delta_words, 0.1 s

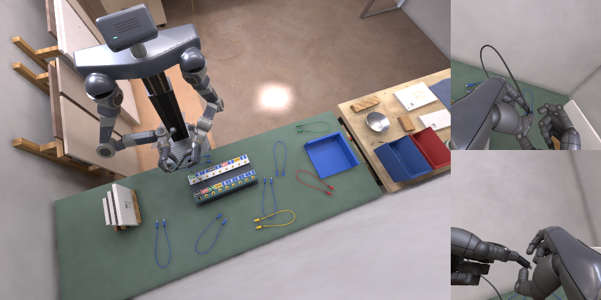R -229 1003 262, 67 27 -69, -38 -67 -63, 14, tips 17 26 106, 17 67 108, 6 43 74, -10 41 65, -21 39 59. L -210 982 282, -81 39 -45, -48 2 88, 0, tips 15 -39 124, 16 -56 125, 7 -45 63, -10 -43 56, -22 -42 51. Base. Camera 2131, 1 94 35, 100 -1 0

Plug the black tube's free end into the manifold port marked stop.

R left 16 away 8 tipaway 0 open 1t500500500i500500500m500500500r500500500l500500500 L right 0t501489496i502512495m500500500r500500500l501501501 B500500500
